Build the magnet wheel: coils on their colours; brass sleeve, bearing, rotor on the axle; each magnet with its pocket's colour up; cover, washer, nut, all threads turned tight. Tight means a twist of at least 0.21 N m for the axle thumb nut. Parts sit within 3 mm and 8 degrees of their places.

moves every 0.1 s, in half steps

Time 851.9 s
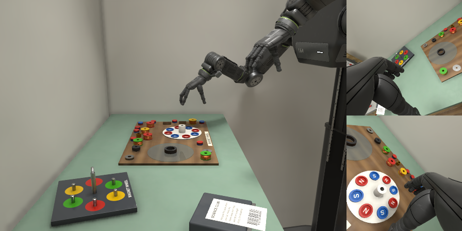C516 R521575562500600500402500482081t513490603i518589604m503590605r489590602l476588586e597553616 L567527467500600500598500519080t513510603i518411604m503410605r489410602l476412586e637449422

R502498501 L502498501
R506500496497500501500
R522500483493496502500e519516490
R550502461481492505500e550538477
R580498443471490508500e590558462
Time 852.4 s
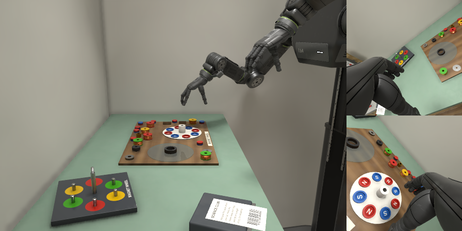C516 R524575560499600497402499480081t513490603i518589604m503590605r489590602l476588586e600554615 L567527467500600500598500519080t513510603i518411604m503410605r489410602l476412586e637449422

R607490441461492513500e629570450
R617478458457498516500e657568444
R613472486461508517500e669556442
R598470513468514515500e658536448
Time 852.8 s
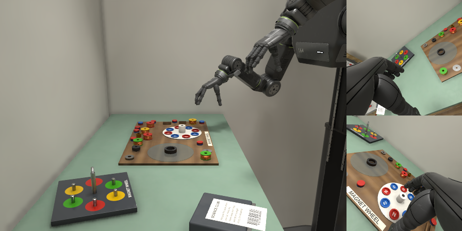C516 R540572552492597476403487479081t513490603i518589604m503590605r489590602l476588586e621565608 L567527467500600500598500519080t513510603i518411604m503410605r489410602l476412586e637449422

R572476524478516513500e626520459
R544484524e581508474 L501500503
hold
hold
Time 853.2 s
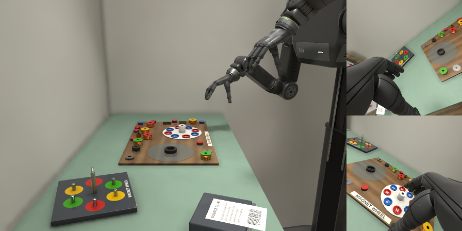C516 R548569555485593468403480487081t513490603i518589604m503590605r489590602l476588586e637567603 L567527467500600500598500519080t513510603i518411604m503410605r489410602l476412586e637449422

hold
hold
hold
hold
hold
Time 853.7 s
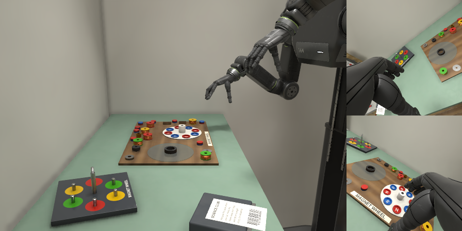C516 R549569555485593468403480487081t513490603i518589604m503590605r489590602l476588586e638567603 L567527467500600500598500519080t513510603i518411604m503410605r489410602l476412586e637449422

R504498501
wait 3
L502498501
L500496494499498502500
L497494480501492503500
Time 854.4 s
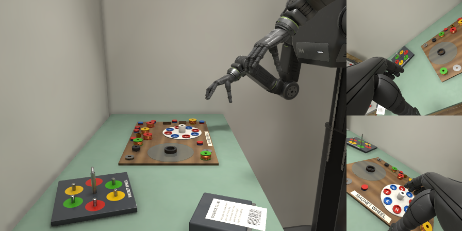C516 R549569555485593468403480487081t513490603i518589604m503590605r489590602l476588586e638567603 L567527466500600500598500519080t513510603i518411604m503410605r489410602l476412586e637449422

L494490455502486505500e531512486
L492486428505478509500e550520477
L492486400508470512500e566532470
L495490380511462515500e579548462
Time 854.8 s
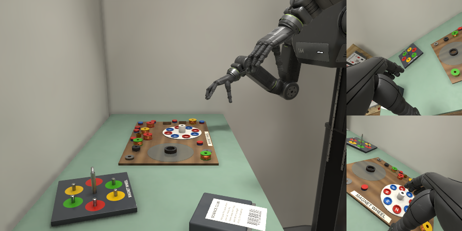C516 R549569555485593468403480487081t513490603i518589604m503590605r489590602l476588586e638567603 L565525455495600503595503530080t513510603i518411604m503410605r489410602l476412586e643452419

L501498365516458515500e584566460
L505514360520454514500e586588456
L510536364525456514500e581608459
L510564381530460512500e569632461
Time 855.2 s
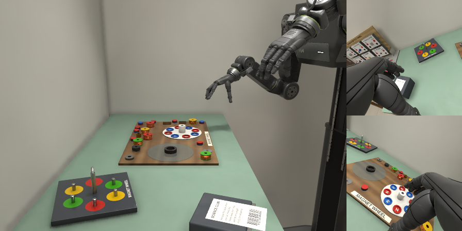C516 R549569555485593468403480487081t513490603i518589604m503590605r489590602l476588586e638567603 L565527434486598512585506552080t513510603i518411604m503410605r489410602l476412586e657464412

R501500503 L503592411533466509500e545650466
L489616453535476503500e515666472
Re500500500 L468634500537488499500e481674482
L448642550534502496500e446672494
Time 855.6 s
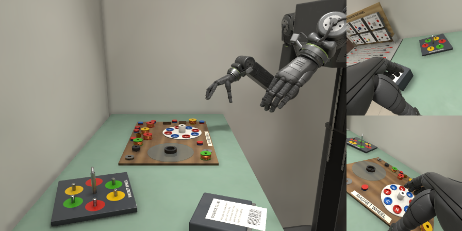C516 R549569555485593468403480487081t513490603i518589604m503590605r489590602l476588586e638567603 L563545426481594529578496563080t513510603i518411604m503410605r489410602l476412586e662487407

L426638600527516496500e409656507
L410626641519530495500e376632520
L401608670509542495500e352602532
L402586685498550495500e337570543
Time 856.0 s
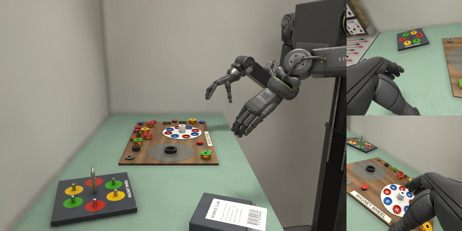C516 R549569555485593468403480487081t513490603i518589604m503590605r489590602l476588586e638567603 L550564447490590542586487549080t513510603i518411604m503410605r489410602l476412586e647510409

L408564685484554498500e331540554
L418546672474556501500e332508561
L428530650464556503500e344482563
L438518624459552505500e359462565
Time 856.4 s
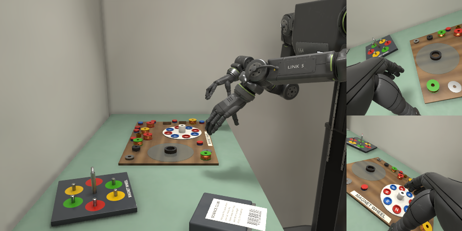C516 R549569555485593468403480487081t513490603i518589604m503590605r489590602l476588586e638567603 L537572472501595531597491524080t513510603i518411604m503410605r489410602l476412586e622514417

L448508595457546507500e379450562
L454500568458540507500e398442559
L461496545460532508500e420444550
L469492529467526507500e438454544
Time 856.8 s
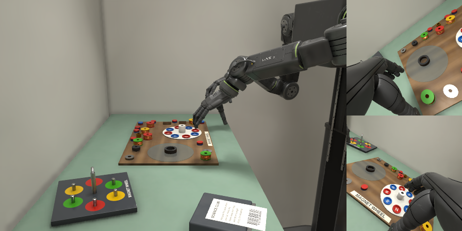C516 R549569555485593468403480487081t513490603i518589604m503590605r489590602l476588586e638567603 L530573482502600509600498504080t513510603i518411604m503410605r489410602l476412586e605506426

L478492517474518505500e457466533
L486494509e475478520
L494496504492506503500
hold
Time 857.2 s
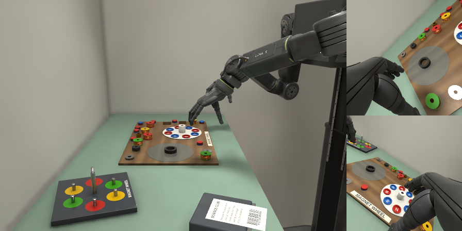C516 R549569555485593468403480487081t513490603i518589604m503590605r489590602l476588586e638567603 L527572483500600500600500498080t513510603i518411604m503410605r489410602l476412586e599502430

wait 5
L504498501
hold
hold
L504498501
hold
hold
hold
Lr500506501l500501500
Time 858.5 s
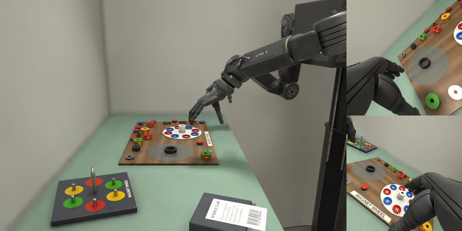C516 R549569555485593468403480487081t513490603i518589604m503590605r489590602l476588586e638567603 L528572483500600500600500497080t513510603i518411604m503410605r489410602l476412586e599502430

Li501500500m501500500r500528499l501515506
Li502500500r501552479l504541500
Lm502500500r502549457l506553479
Lr500528459l504538462
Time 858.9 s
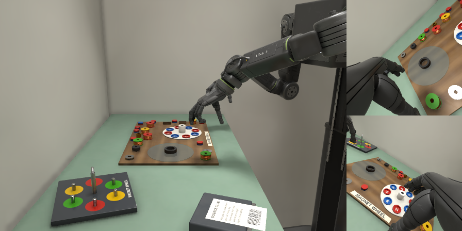C516 R549569555485593468403480487081t513490603i518589604m503590605r489590602l476588586e638567603 L528572483500600500600500497080t513510603i519411604m504410605r491460584l480452586e599502430

Lr500505475l501516465
Lr501500493l500500483
Ll501500496
L502506501t500495501i500508501m500505500r501500496l501500497
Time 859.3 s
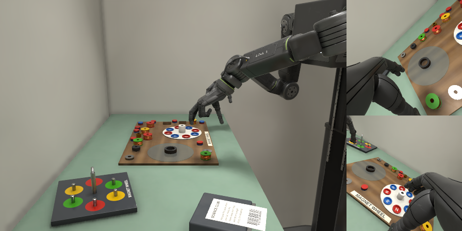C516 R549569555485593468403480487081t513490603i518589604m503590605r489590602l476588586e638567603 L528572483500600500600500497080t513511603i520411604m505410605r491467559l482467553e599502430

L502520501t500490501i500513501m500511500
L502542501t500489501i500514501m500512500
L502570501t500487500i500511500m500512500
L502592501t500489500i500504500m500511500
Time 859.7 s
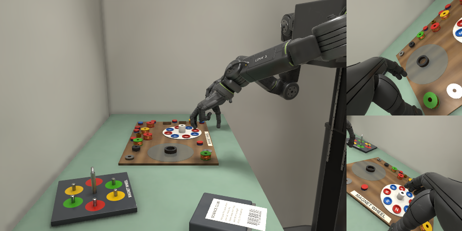C516 R549569555485593468403480487081t513490603i518589604m503590605r489590602l476588586e638567603 L528577483500600500600500497061t513499605i520426606m505423605r492466555l482468550e599505431

L504606501t500495500i500504500m500505500e491558529
L504602501i501500500
L504584501t500491500i500505500m500503500
L504560501t500499500i500501500m500502500
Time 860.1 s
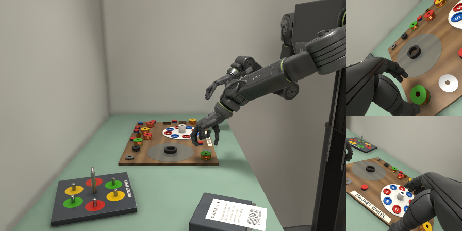C516 R549569555485593468403480487081t513490603i518589604m503590605r489590602l476588586e638567603 L528593484500600500600500497050t513492605i520429606m505429605r492466555l482468550e598513435

Lt500492500i500504500m500505500
Lt500502500i500500499m500501500
Li500500499
Li500499500
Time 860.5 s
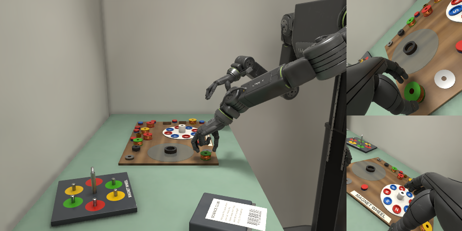C516 R549569555485593468403480487081t513490603i518589604m503590605r489590602l476588586e638567603 L528597484500600500600500497044t513489605i520432605m505432605r492466555l482468550e598516436

Lm500499500
hold
L503502499
L503506499
L503510499
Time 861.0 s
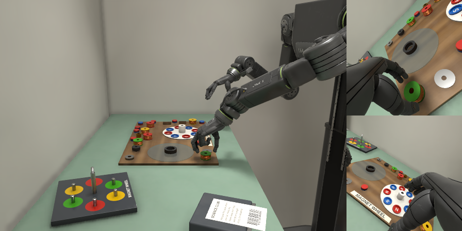C516 R549569555485593468403480487081t513490603i518589604m503590605r489590602l476588586e638567603 L528598483500600500600500497046t513490605i520431605m505431605r492466555l482468550e598516436

L502512501
L502514501
L502516501
L502516501
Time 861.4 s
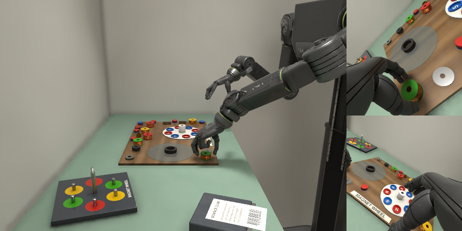C516 R549569555485593468403480487081t513490603i518589604m503590605r489590602l476588586e638567603 L528600483500600500600500497046t513490605i520431605m505431605r492466555l482468550e598518437

L502514501
L502514501
L502514501
L502516501
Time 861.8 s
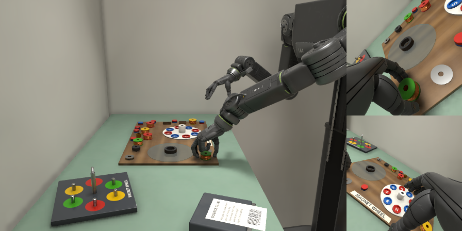C516 R549569555485593468403480487081t513490603i518589604m503590605r489590602l476588586e638567603 L528603483500600500600500497046t513490605i520431605m505431605r492466555l482468550e598519438

L502516501
L502514501
L502498501
hold
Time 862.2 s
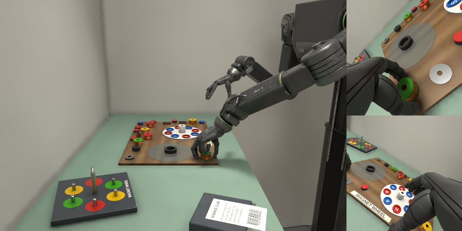C516 R549569555485593468403480487081t513490603i518589604m503590605r489590602l476588586e638567603 L528603484500600500600500497046t513490605i520431605m505431605r492466555l482468550e598520439

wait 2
L503498499
hold
Lt500497500i500503500m500502500
Lt500491500i500508500m500508500
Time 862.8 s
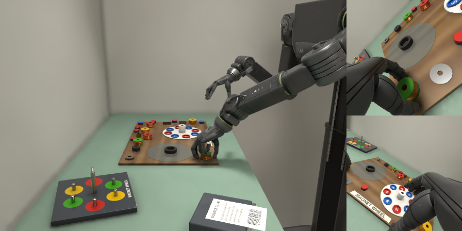C516 R549569555485593468403480487081t513490603i518589604m503590605r489590602l476588586e638567603 L528603483500600500600500497046t513490605i520431605m505431605r492466555l482468550e598520438

Lt500498500i500503500m500503500
Lt501485497i499507499m500507498r500500499l500499499
Lt502471492i499514497m500513496r500500497l501500498
Lt504464486i498518495m499518494l501500498
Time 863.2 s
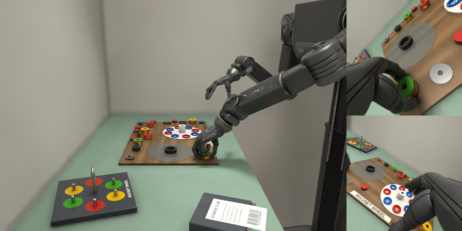C516 R549569555485593468403480487081t513490603i518589604m503590605r489590602l476588586e638567603 L528603483500600500600500497029t513480604i520437605m505439604r492466554l482467549e598520438

L502496501t503469488i498519495m499515495l501500498
L502480501t503468486i498521494m499516494r500500498l500500498
L502458501t503468487r500500498l500500498
L502426501r500500498l500500498
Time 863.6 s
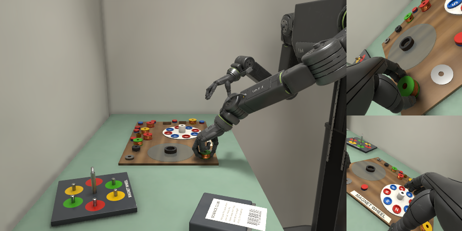C516 R549569555485593468403480487081t513490603i518589604m503590605r489590602l476588586e638567603 L528601483500600500600500497027t513479604i520438605m504441604r492466551l483467547e599519437

L502404501t503469487m501515495r500500498l500500498
L504404501t503472489i498518495m501512496r500500498e499444476
L504420501t502475491i498514497m501510497r500500498l500499498
L504448501t502478493i498513497m500509497r499499498
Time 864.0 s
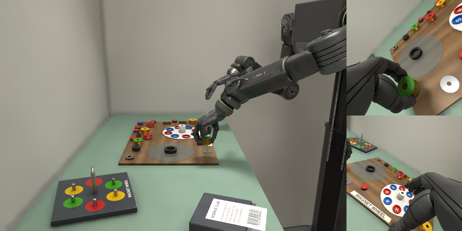C516 R549569555485593468403480487081t513490603i518589604m503590605r489590602l476588586e638567603 L528588483500600500600500497027t513480604i521438605m505441604r492466549l482467545e599511433

Lt502481495i497512498m500508498
Lt502483495m500507498l500499499
Lt501484496i498511498r500499499
Lt501484496m500506498
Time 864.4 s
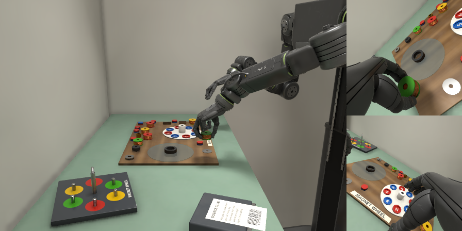C516 R549569555485593468403480487081t513490603i518589604m503590605r489590602l476588586e638567603 L528585483500600500600500497028t513481604i520438606m505441605r491465548l482466543e599509432

Lt501481495i499513497m500508498r500499499
Lt502475492i498515496m500510497r500499500
Lt503473490m500511496 B500502495
Lt503474491i498515496r500499500 B501504487
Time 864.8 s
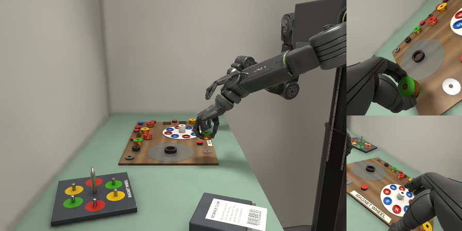C516 R549569555485593468403480488081t513490603i518589604m503590605r489590602l476588586e638567603 L528585484500600500600500497028t513480604i520439605m505441605r492464547l482465543e599509432

B502508477
B502511467
Lt502476492m499510497 B503514458
B504516449
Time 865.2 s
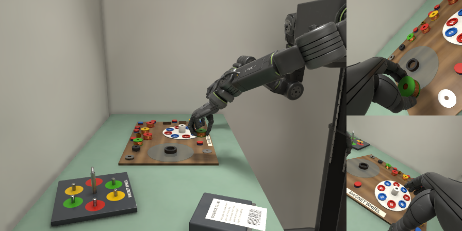C516 R551569561482593469402480496081t513490603i518589604m503590605r489590602l476588586e644567600 L523585491500600500599500488028t513480604i521439605m505441605r492464547l482465543e590509434

Lt502479494i498513497m500508498 B505519442
Lt502480494i498512497m500507497 B505521434
Lt502482494 B506523428
Lt502483495i498511497m500506498 B507525423
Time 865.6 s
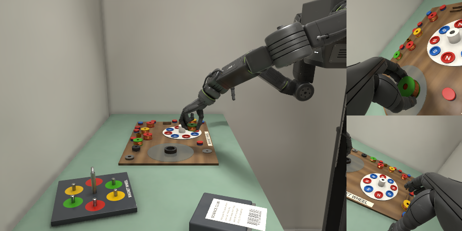C516 R556569572477593473403480514081t513490603i518589604m503590605r489590602l476588586e654567594 L516585509500600500596500470028t513481604i520438605m505441604r492464547l482465543e571509440

Lt502481494i498512497m500507498 B507526420
Lt502473491i498516496m500510497 B507527417
Lt503469488i498518495m500512495 B507528414
Lm500513495 B508528413
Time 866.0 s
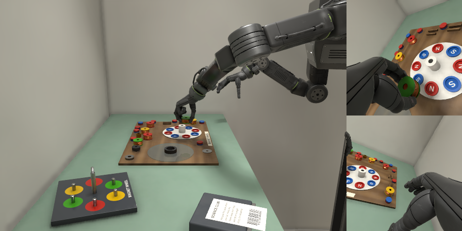C516 R565569584471593479409480537081t513490603i518589604m503590605r489590602l476588586e666567583 L512585532500600500586500449027t513480604i520439605m505441604r492464547l482465543e549509453

Lt503468487i498520494m500514495 B508527414
Lt503469488 B507527416
Lt502471489i498519495m500513496 B507526419
Lt502474491i498516496m500511496 B506525423
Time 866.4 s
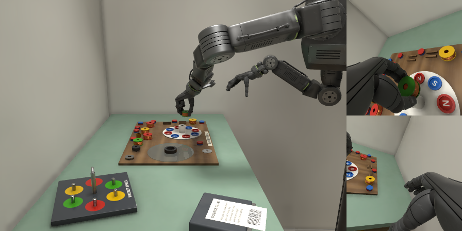C516 R577569595467593486420480557081t513490603i518589604m503590605r489590602l476588586e675567569 L513585557500600500571500430027t513480604i521439605m505442605r492464547l482465543e530509471

Lt502477493i498514497m500509497 B506523428
Lt501481495i498512498m500507498 B505522433
Lt501484496i498511498m500506498 B505520440
Lt501486497i498510498m500505499 B504517448
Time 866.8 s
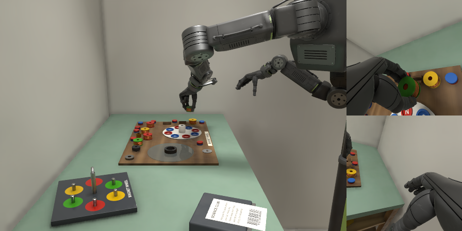C516 R589569601465593493433480572081t513490603i518589604m503590605r489590602l476588586e680567556 L519585576500600500556500417028t513481604i520439606m505441605r492464547l482465543e519509488

Lt501487497i498508498m500504499 B503514457
Lt501485497i498510498 B503511466
Lt502480495i498512497m500507498 B502508475
Lt502476493i499514497m500509497 B501505485
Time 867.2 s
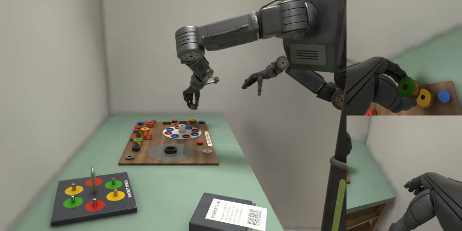C516 R595569603464593497441480578081t513490603i518589604m503590605r489590602l476588586e681567549 L523585586500600500547500412028t513481605i519439606m505441605r492464547l482465543e514509499

Li499515496
hold
Lt502478493i498514496
Lt502479494m500508497
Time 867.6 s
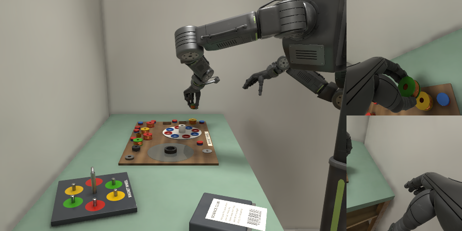C516 R596569603464593497442480579081t513490603i518589604m503590605r489590602l476588586e681567548 L524585587500600500546500411028t513481605i520439606m505442605r492464547l482465543e514509500

Lt502480494i498513497
hold
hold
L491498484500498500500
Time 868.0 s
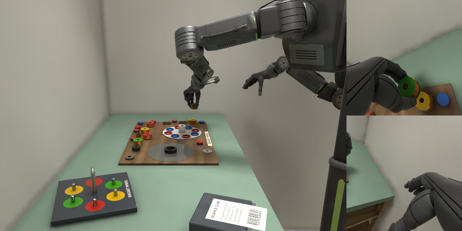C516 R596569603464593497442480579081t513490603i518589604m503590605r489590602l476588586e681567548 L523585587500600500546500411028t513481605i520439606m505442605r492464547l482465543e514509500

L479498466500494500500
L460500437500490500500
L443500411500484500500
L429502391500478500500e480490402
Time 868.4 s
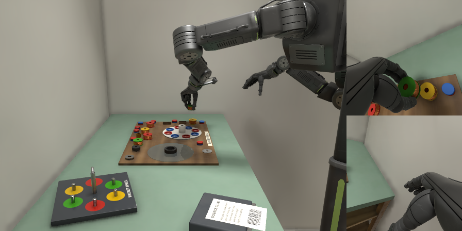C516 R596569603464593497442480579081t513490603i518589604m503590605r489590602l476588586e681567548 L519585580500600500550500413028t513481604i520439606m505442605r492464547l482465543e512509492

L421502379500474500500e483484395
L419502374500470500500
L417500373500468500500
L419502372500464500500
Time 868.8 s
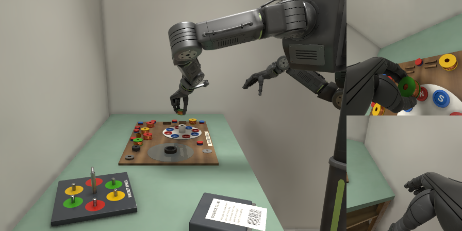C516 R596569603464593497442480579081t513490603i518589604m503590605r489590602l476588586e681567548 L506585561500600501562500422028t513481604i520439606m505442605r492464547l482465543e510507475

L420500370500464500500
L423502367498460499500
L423500367497460501500e515478407
L429502365497458501500e519478413
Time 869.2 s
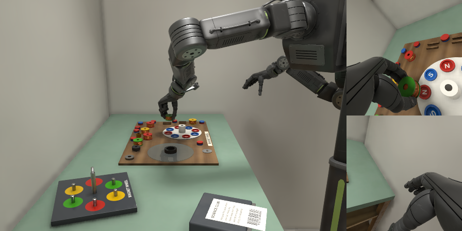C516 R596569603464593497442480579081t513490603i518589604m503590605r489590602l476588586e681567548 L494586541501600501577500436028t513481604i520439606m505442605r492464547l482465543e511505459

L433502364499458502500e522476416
L436502361500456500500
L439502360500456500500
L444500358500454500500
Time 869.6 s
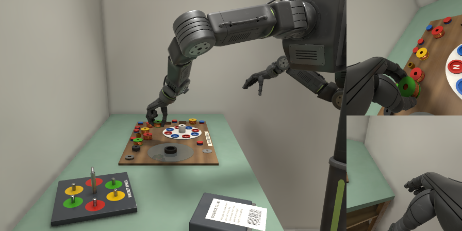C516 R596569603464593497442480579081t513490603i518589604m503590605r489590602l476588586e681567549 L483587520500600501589500455028t513481604i520439606m505442605r492464547l482465543e515501446

L446500358499454502500
L450500358499456502500
L451500356497456501500
L454500353498458499500
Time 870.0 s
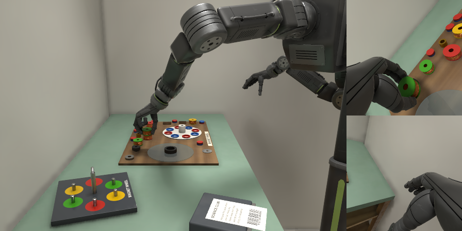C516 R596569603464593497442480579081t513490603i518589604m503590605r489590602l476588586e681567549 L475587498500600501597500477028t513481604i520439606m505442605r492464547l482465543e520498436

L457500352498458499500
L462500352500460500500
L462500352500460500500
L463500352499462502500
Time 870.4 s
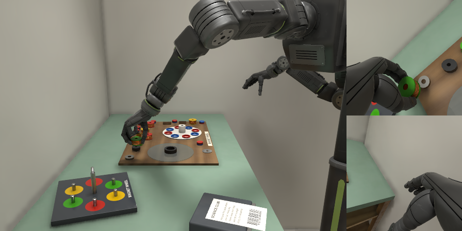C516 R596569603464593497442480579081t513490603i518589604m503590605r489590602l476588586e681567549 L468588475501600501600499499028t513481604i520439606m505442605r492464547l482465543e525494428

L463500352499464502500
L463500352499466502500
L463502352500470500500
Re502500501 L465508359500474500500e511500487
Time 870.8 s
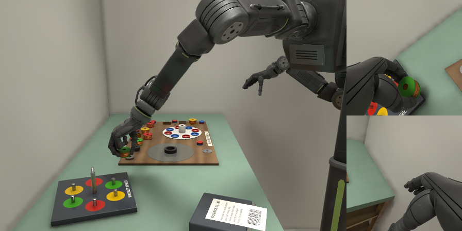C516 R596569603465593497442480579081t513490603i518589604m503590605r489590602l476588586e681567549 L462588453500600501599500517028t513481604i520439606m505442605r492464547l482465543e529492424

L469518372500478500500
L478528408497484501500
L488536444497490501500
L495528474
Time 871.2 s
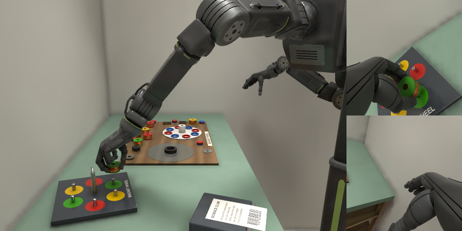C516 R596569603464593497442480579081t513490603i518589604m503590605r489590602l476588586e681567549 L457592436500600501596499527028t513481604i520439606m505442605r492464547l482465543e528493424

hold
hold
hold
hold
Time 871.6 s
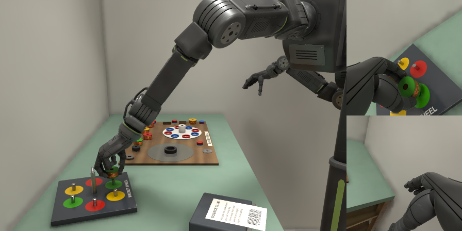C516 R596569603465593497442480579081t513490603i518589604m503590605r489590602l476588586e682567549 L457594435500600500596500528028t513481604i520439606m505442605r492464547l482465543e527494426

hold
hold
L504498501
L503498503
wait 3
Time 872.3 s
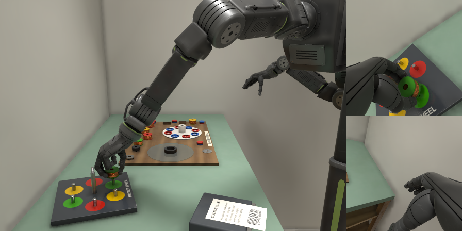C516 R596569603465593497442480579081t513490603i518589604m503590605r489590602l476588586e681567549 L457595436500600500596500528028t513481604i520439606m505442605r492464547l482465543e527495426

hold
L505498498
L508502497
L509506495
L508506497
L505508498
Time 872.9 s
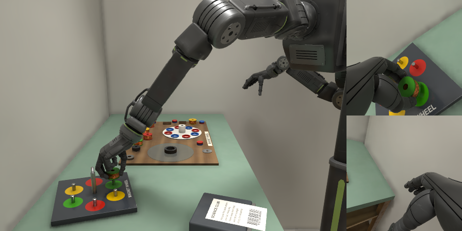C516 R596569603465593497442480579081t513490603i518589604m503590605r489590602l476588586e681567549 L458596435500600500596500527028t513481604i520439606m505442605r492464547l482465543e527495426

L503508499
L503512499
L503512499
L504514501
